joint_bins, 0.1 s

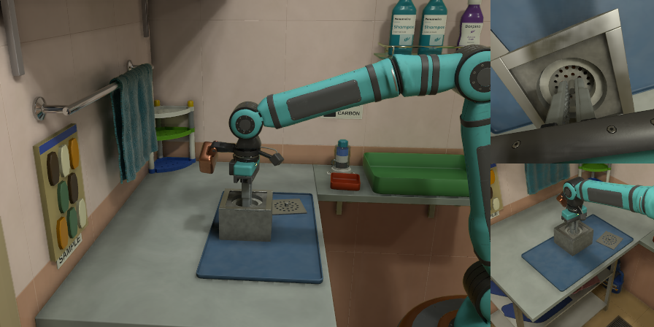R joints 2 9 99 0 72 6, 736 -21 86, 0 0 -100, 13 99 0, 9. Camera 642 1144 607, 8 -94 -33, -100 -8 0

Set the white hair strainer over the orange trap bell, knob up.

128 128 128 128 128 128 70
